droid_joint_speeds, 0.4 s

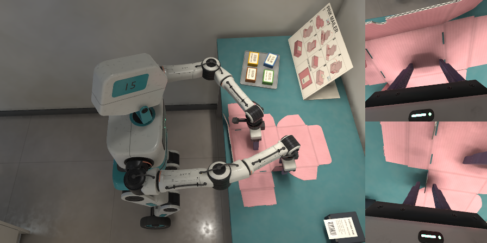R joints 96 3 -106 31 103 -81 23, 668 -119 937, 13 1 -99, -6 100 0, 42. L joints 87 13 -88 72 79 -86 60, 564 45 896, 15 0 -99, 0 100 0, 89. Torso joints 346. Base. Camera 275 -613 2329, -4 47 -88, 100 -1 -5

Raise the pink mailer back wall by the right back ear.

[0.02, -0.02, -0.11, -0.02, 0.11, 0.03, -0.02, 0.99, 0.04, 0.00, -0.06, 0.00, 0.06, 0.03, 0.00, 0.30, -0.003, 0.000, 0.000, 0.000]
